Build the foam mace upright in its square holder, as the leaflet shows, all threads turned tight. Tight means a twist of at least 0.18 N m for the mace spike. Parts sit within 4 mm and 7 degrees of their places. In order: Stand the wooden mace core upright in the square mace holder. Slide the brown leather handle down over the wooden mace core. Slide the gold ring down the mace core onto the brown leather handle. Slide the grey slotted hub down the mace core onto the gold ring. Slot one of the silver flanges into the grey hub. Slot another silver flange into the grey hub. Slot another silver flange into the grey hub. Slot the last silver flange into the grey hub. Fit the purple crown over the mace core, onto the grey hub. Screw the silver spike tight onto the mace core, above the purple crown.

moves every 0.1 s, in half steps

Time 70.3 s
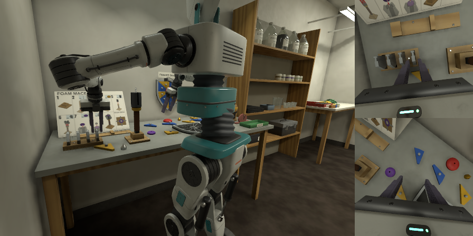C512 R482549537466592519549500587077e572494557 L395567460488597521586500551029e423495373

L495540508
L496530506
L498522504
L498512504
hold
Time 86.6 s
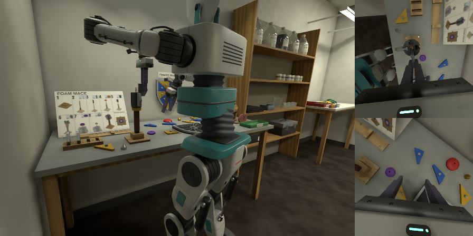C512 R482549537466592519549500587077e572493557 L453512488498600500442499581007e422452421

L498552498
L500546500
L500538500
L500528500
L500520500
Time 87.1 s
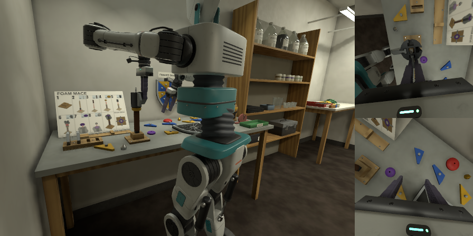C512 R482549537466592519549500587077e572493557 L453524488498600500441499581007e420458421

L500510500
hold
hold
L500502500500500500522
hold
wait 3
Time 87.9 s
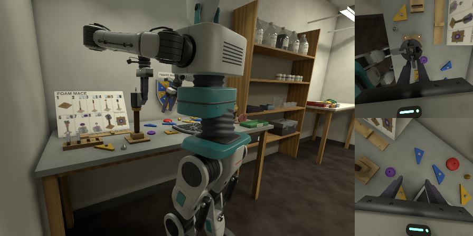C512 R482549537466592519549500587077e572493557 L453525488498600500441499581029e420459421

hold
hold
hold
L500488500
L500470500500502500500
L500448500500510500500
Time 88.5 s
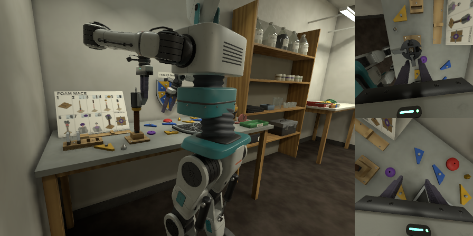C512 R482549537466592519549500587077e572493557 L453520488498600500443499582029e420457421

L498426498500522502500e508460497
L492418495500530504500e507456491
L481418489500534504500
L469428482500536502500
L456440477498536502500
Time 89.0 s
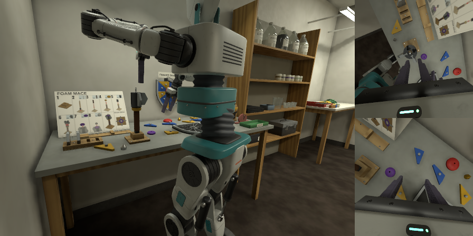C512 R482549537466592519549500587077e572493557 L448499485496600502470497595029e421448418

L444452470498534504500e499468454
L433464463500534504500e496474442
L423476457500536502500
L417488454500536502500
L415502454500536504500
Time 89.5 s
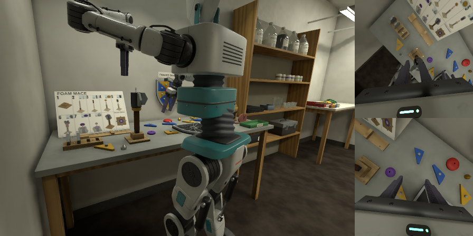C512 R482549537466592519549500587077e572493557 L428492474494600504504496600029e419446402

L417514456500536504500
L421528458498536504500
L427540461498536504500
R500500500 L433556465500536504500e496532450
L437568466500534504500e499532452
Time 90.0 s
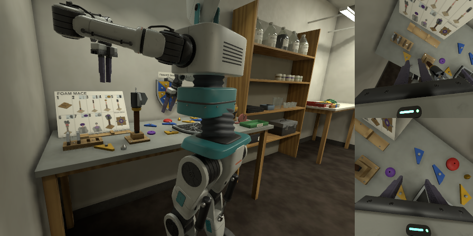C512 R482549537466592519549500587077e572493557 L407503463493600506537497593029e417455388

L442576468500534504500e501534454
L444582470500534504500
L444584470500536504500
L444586470500536504500
L444586472500534504500
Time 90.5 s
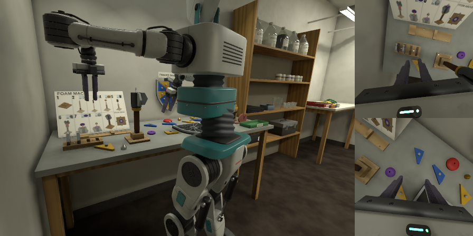C512 R482549537466592519549500587077e572493557 L391526454493599509566498575029e418465377

L446584470500534504500
L448584472502534504500
L448586474502532504500
L456584479500524504500
L471576490500516504500
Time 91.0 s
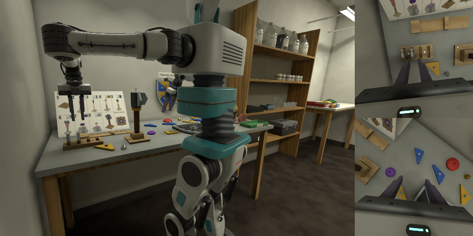C512 R482549537466592519549500587077e572493557 L378550447493599511584500554029e418473374

L484560499500510502500
L492544501
L496526502
L498510502
L500502502
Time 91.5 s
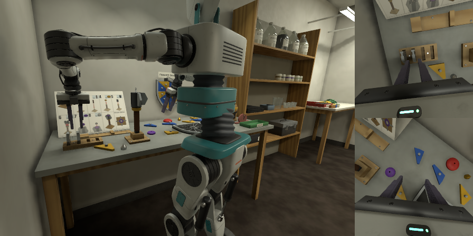C512 R482549537466592519549500587077e572493557 L376558447493599512585500552029e418477376

hold
hold
L500514500
L498532502
L496544504
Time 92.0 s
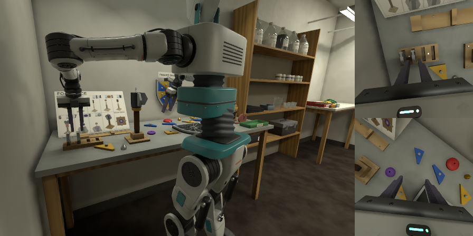C512 R482549537466592519549500587077e572493557 L376563448493599511585500552029e418478377

L496548506
L498546506e497510516
L498540504
L498530506
L498522502
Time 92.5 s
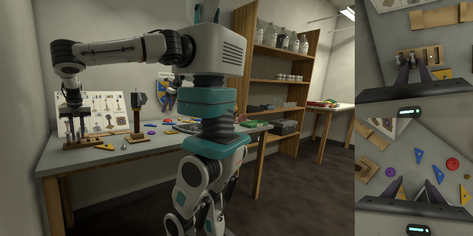C512 R482549537466592519549500587077e572493557 L375574449493599511585500552029e417482381

L500512502
hold
L498500500
hold
L500500500500500500471
hold
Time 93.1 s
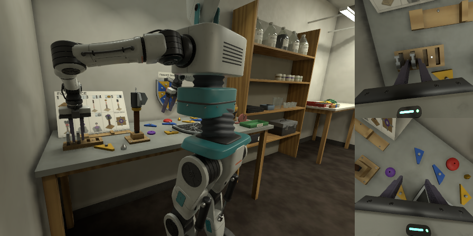C512 R482549537466592519549500587077e572493557 L375575449493599512585500552029e417483382

hold
hold
hold
hold
L500496500
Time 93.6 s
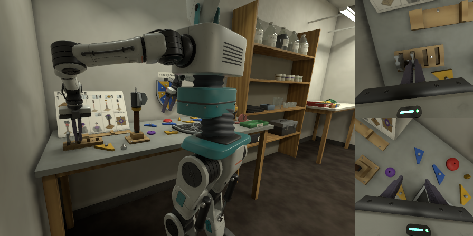C512 R482549537466592519549500587077e572493557 L375575449493599511585500552007e417483382

L500480500
L500460500500502502500
L504446502500512500500
L510438505500522500500
L527434512500530500500
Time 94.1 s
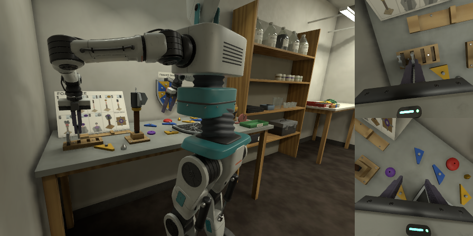C512 R482549537466592519549500587077e572493557 L376563450493599512590501544006e418479378

L541434517500536500500
L549436519500538500500
L554438520500536498500
L552438522500536498500e498478502
L552438522500538500500e496472506
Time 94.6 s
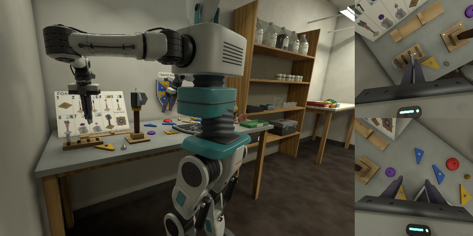C512 R482549537466592519549500587077e572493557 L389545455498599514599501511006e418473376

L554440522500538500500e497478508
L554440520498536498500
L552440520498536498500
L550442521500536500500
L550442521500536500500
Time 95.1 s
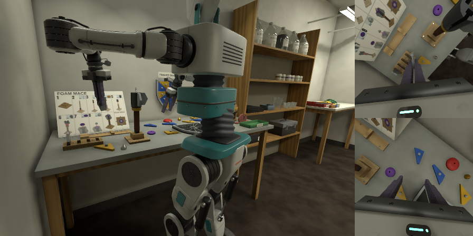C512 R482549537466592519549500587077e572493557 L404529461502599514597501475006e417468379

L550444521500536500500
L548444521500538500500
L547444519500538500500
L547446519500536498500
L545446519500536498500e498474532
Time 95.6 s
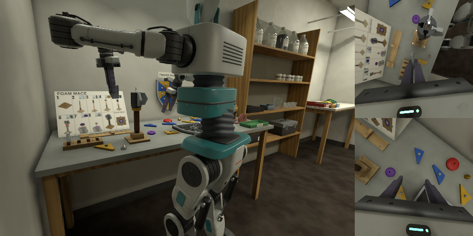C512 R482549537466592519549500587077e572493557 L417513467506599512582502443006e416463385

L545446519500536500500e500470532
L547448519500536500500
L545460519500532500500
L542474521500526500500
L535498518500516500500
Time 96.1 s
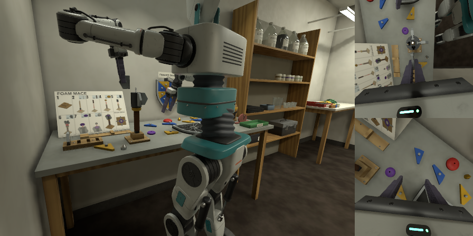C512 R482549537466592519549500587077e572493557 L430501472509599509560502420006e416457395

L525514514500508498500
L513514507
hold
hold
hold
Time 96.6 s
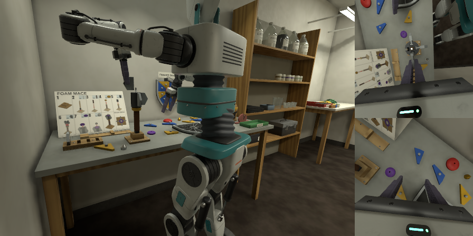C512 R482549537466592519549500587077e572493557 L433503474511599509557501418006e416458397

L500506500502496500500
L502512500502492498500
L502514500
L502514500
L500514500
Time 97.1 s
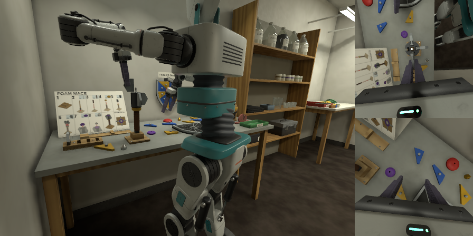C512 R482549537466592519549500587077e572493557 L434506474511599510560501420006e416459395

L500514500
hold
hold
hold
L500518500
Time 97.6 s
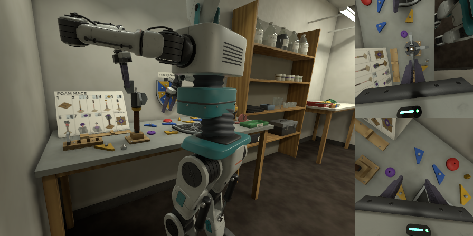C512 R482549537466592519549500587077e572493557 L434507474511599510560501420006e416460395

L500536500
L500548500e497516492
L500552500e499512490
L500548500e499514492
L500538500e498520494
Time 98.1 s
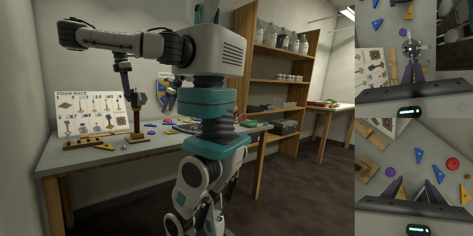C512 R482549537466592519549500587077e572493557 L434520474511599510560501420006e415464394

L500526500e498516494
L500520500e500508498
hold
hold
L500500500
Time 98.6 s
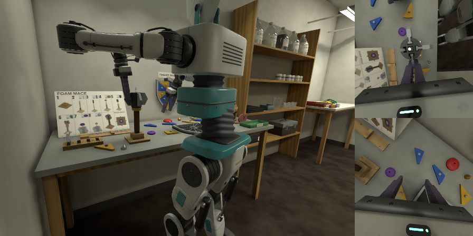C512 R482549537466592519549500587077e572493557 L434524474511599510560501420006e415466393

hold
L500502500500500500523
L500500500
hold
hold
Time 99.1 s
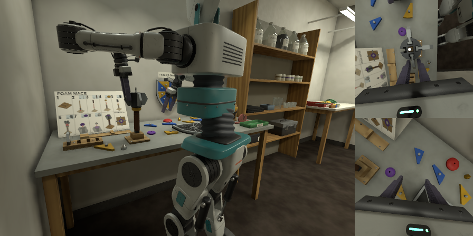C512 R482549537466592519549500587077e572493557 L434524474511599510560501420023e415466393

hold
hold
L500498500
L498482498500498500500
L494466494500494500500
L485458485498484500500
